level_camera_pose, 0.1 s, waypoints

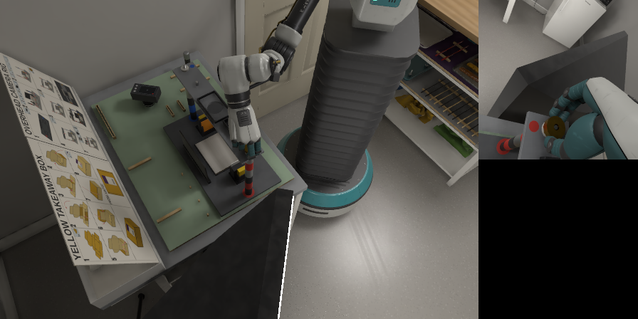R 23 841 559, 0 100 0, 26 0 -97, 24, tips 14 27 124, 23 65 125, 6 67 125, -10 42 56, -22 41 51. Base. Camera 1948, -1 85 53, 100 1 0
R506710390500600500526500403024t500500500i500500500m500500500r500500500l500500500 B500500500

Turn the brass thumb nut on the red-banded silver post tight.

R506710390500600500437500422010t502514496i500497499m500496499
